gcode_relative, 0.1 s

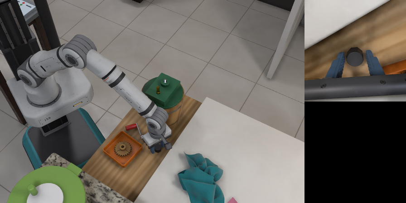R 599 293 17, 0 0 -100, 1 -100 0, 42. Camera 1208 -97 1306, -51 31 -80, 55 84 -2

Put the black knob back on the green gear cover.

G91 G1 X0.1 Y0.0 Z-0.4 A0.0 B0.0 C0.0 S2.3
